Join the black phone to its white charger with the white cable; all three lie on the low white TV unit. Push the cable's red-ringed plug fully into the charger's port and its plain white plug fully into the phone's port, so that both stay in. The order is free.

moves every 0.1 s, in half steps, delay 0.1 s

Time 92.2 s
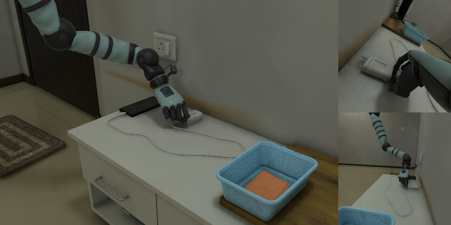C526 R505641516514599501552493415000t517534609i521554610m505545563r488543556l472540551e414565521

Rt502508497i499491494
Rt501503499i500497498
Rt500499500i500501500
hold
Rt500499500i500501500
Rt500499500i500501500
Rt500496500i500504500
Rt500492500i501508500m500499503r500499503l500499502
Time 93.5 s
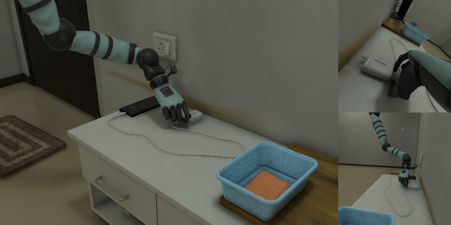C526 R505641516514599501552493415012t516526609i522564610m505543570r489540563l473538557e415565521

hold
hold
R499490498
R499478498
R498474501
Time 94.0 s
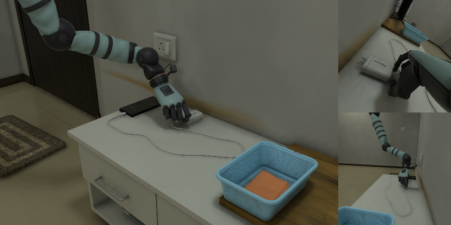C526 R505639515514599501552493415011t516528609i522564610m505543574r489540566l473538559e414566521

R500476503
R501476502
R502474499
R500474500
R500478500
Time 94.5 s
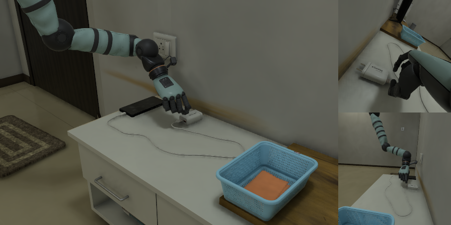C526 R505632515514599501552493415011t516528609i522564610m505543574r489540566l473538559e413566521

R500486500
hold
hold
hold
Ri500502502m500500502
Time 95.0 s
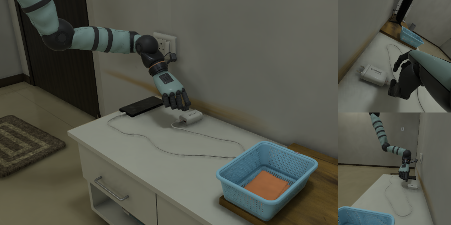C526 R505630516514599501552493415011t516528609i522564610m505543574r489540566l473538559e414566521

Rt499494507i501510510m500501512
Rt499480515i502525516m500510532
Rt500467514i503534512m500538546
Rt500467506i503528503m500559537
Ri501513499m500545518
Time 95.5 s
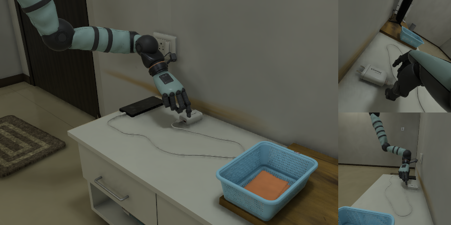C526 R505630516514599501552493415063t515502625i525597627m505565617r489540566l473538559e414566521

Ri500505498m500526501
Rm500511499
hold
Rt501502501i500499501m500499501
R508492504502498499500t500509501i499492501m500492500
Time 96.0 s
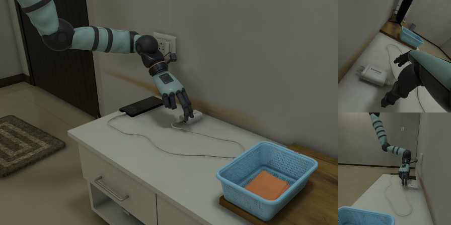C526 R505630516514599501552493415096t515488623i526606624m505605625r489540566l473538559e414566521

R519482510506494498500t500512501i499489501m500489500
R527482514509490498500t500513500i499488500m500488500
R533492517510488497500t500505500i500495500m500495500
R530500517510488497500t500505500i500495500m500495500
R522502513509490498500t500506500m500498500
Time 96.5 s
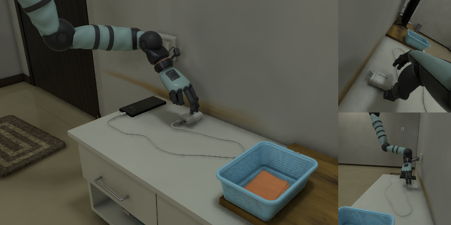C526 R512627520516598509559498419074t515502624i525592625m505591625r489540566l473538559e415566520

R514500507t500511500i500495500m500496500r500500498l500500499
R505500503502498499500t500501500i500499500m500499500r500500501l500499500
Ri500499500m500499500r500500501
Rr500500501l500500501
hold
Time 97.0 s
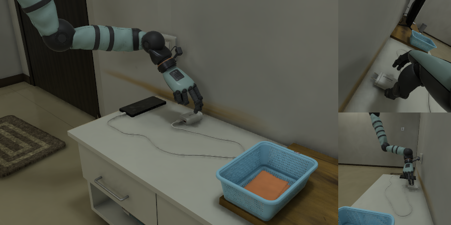C526 R514627521516598512561500421067t515507624i524588625m505589625r489540566l473537559e415566519

hold
R500518500
R500536500
R497538500
R498534501
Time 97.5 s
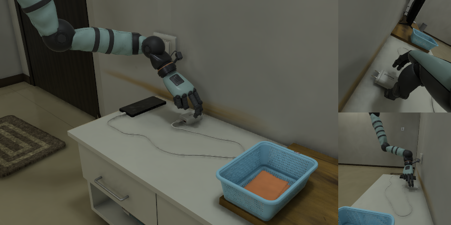C526 R514632521516598512561500421067t515506624i524588625m505588625r489540566l473538560e415566519

R498528501
R500520500
hold
R500502500
hold
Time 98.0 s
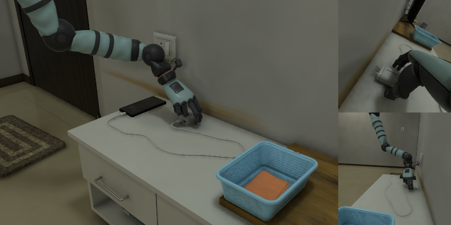C526 R514638521516598512561499421067t515506624i524588625m505588625r489540566l473538560e415566519

Rt500504500i500496500m500496500
Rt500506500i499494500m500495500
Rm500495500
Rt500505500i499495500m500495500
Rt500504500i500495500m500495500
Rt500504500i500495500m500495500
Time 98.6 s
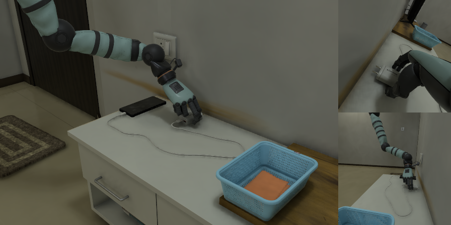C526 R514638521516598512561499421054t515512624i524581625m505582625r489540566l473538560e415566519

Rt500504500i500495500m500495500
Rt500504500i500495500m500495500
Rt500504500i500495500m500495500
Rt500504500i500495500m500495500
Rt500504500i500498500m500495500
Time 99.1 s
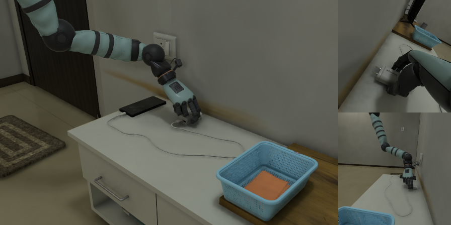C526 R514638521516598512561499421042t515517624i523574625m505575625r489540566l473538560e415566519

Rt500503500m500499500
Rt501509499i500496499m500497499r500500498l500500498
Rt501516497i499493499m500494498r500500497
Rt501517496i499492498m500492497r500500497l500500497
Rt501518496i499490498m500491497r500500497
Rr500500497l500500498
Rr500500497l500500498
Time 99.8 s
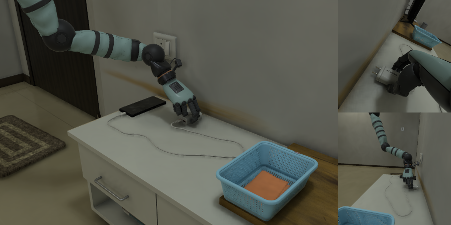C526 R514638521516598512561499421038t515519624i523572625m505573625r489540562l473538557e415566519

Rr500500497l500500498
R500490500
R500476500r500501497l500501498
R497464487500496500500
R493458461500492500500
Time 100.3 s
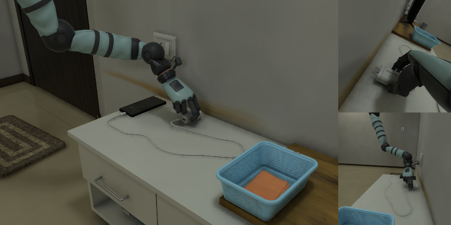C526 R514635521516598512561499421038t515519624i523572625m505573625r489540558l473538554e414566519

R488466432500488500500r500501499l500501498
R484484412500484500500
R482496403500482500500
R480500402500482500500t502518497r500501499l500501499
R480500402500484500500
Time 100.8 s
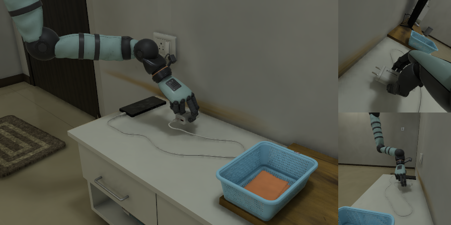C526 R510628502514598514571500429038t515519624i523572625m505573625r488542556l472539551e403570509

R480498402502484499500
R482498403502484499500
R480500402499482498500
R483500402499482498500
R483498402502484499500
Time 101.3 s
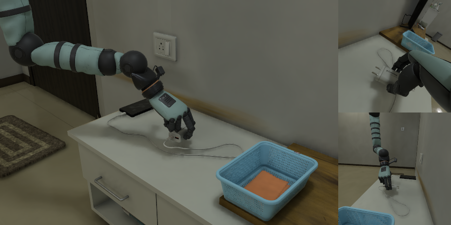C526 R504629472511598516582500443038t515519624i523572625m505573625r488543555l472540551e395571501

R483498402502484499500
R483500405500482500500
R486510421500484500500
R491526445500490500500
R494534474500494500500
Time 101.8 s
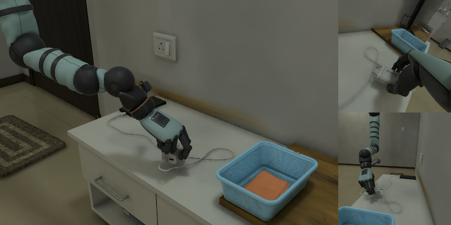C526 R499630448509598518590499456038t515519624i523572625m505573625r488543555l472540551e401569490

R496532493
R499524498
R502514499
R501508502
R501502502
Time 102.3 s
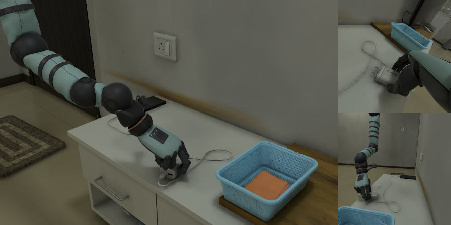C526 R499637445509598518591500458038t515519624i523572625m505573625r488543555l472540551e403569488

hold
hold
Rt502514498i499493499m500493499
Rt501505500i500498500m500498500
Rt500499500i500501500m500501500
hold
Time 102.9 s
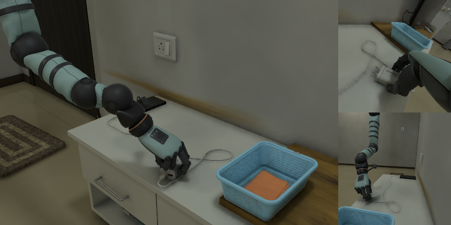C526 R499637446509598518591500458039t515518625i523573625m505573626r488543555l472540551e403569489

Ri500501500
Rt500499500i500501500m500501500
Rt500497500i500503500m500503500
Rt500494500i501506500m500507500r500499503l500499502
Ri501507500m500507500r500499505l500499504
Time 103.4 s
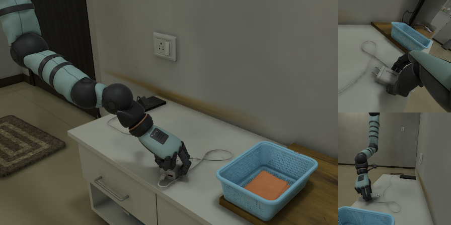C526 R499637446509598518591500458044t515516625i523575625m505575625r488543555l472540551e403569489

Rr500499506l500499504
Rt500499500r500499506l500499505
Rr500499505l500499504
Rr500499504l500499504
hold
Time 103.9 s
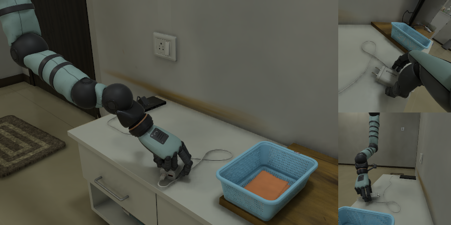C526 R499637446509598518591500458055t515511625i524582625m505582625r489541564l473538558e403569489

hold
R500488500
R500474500
R500470500
R500470500
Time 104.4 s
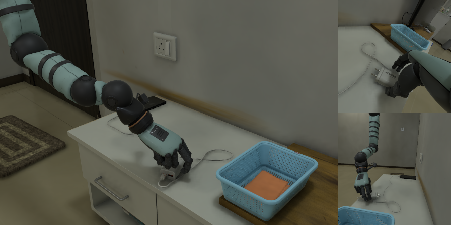C526 R499633446509598518591499458055t515511625i524582625m505582625r489540566l473538559e402569489

R500470500
R500474500
R500484500
hold
hold
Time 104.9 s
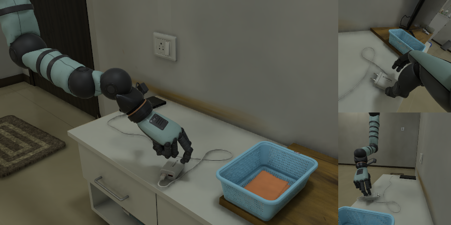C526 R499627446509598518591499458055t515511625i524582625m505582625r489540566l473538559e401569489

hold
R500478500t500497500i500504500m500504500
R500452500
R500434500m500503500
R500428500
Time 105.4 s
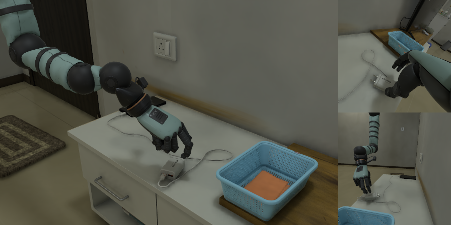C526 R499622446509598518591499458060t515509625i524584625m505585625r489540566l473538559e401569489

R500436500
R502452499
R502472499
hold
hold
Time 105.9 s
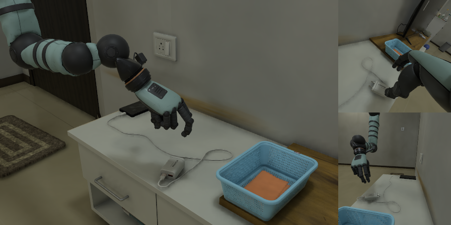C526 R499607445509598518591499457062t515509625i524585625m505586625r489540566l473538559e403568486

hold
hold
hold
hold
hold
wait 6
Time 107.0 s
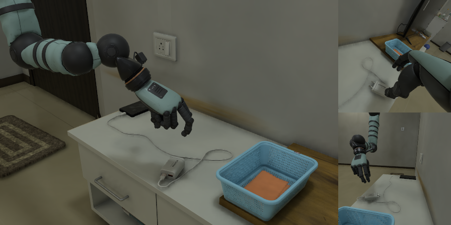C526 R499607446509598518591500458062t515509625i524585625m505586625r489540566l473538559e403568486

hold
hold
hold
hold
hold
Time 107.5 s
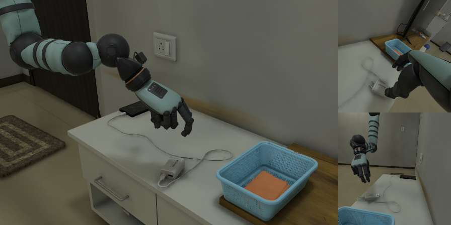C526 R499607446509598518591500458062t515509625i524585625m505586625r489540566l473538559e403568486

done
